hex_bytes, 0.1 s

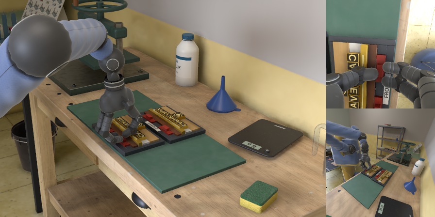R -124 709 1321, 8 100 4, -83 9 -54, 7, tips 0 -16 158, 15 13 159, -15 13 159. Base. Camera 1626, 0 42 91, 100 -1 0

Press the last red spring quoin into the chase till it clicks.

8017F77D6800800800FFF800800800800800800800800800800800800
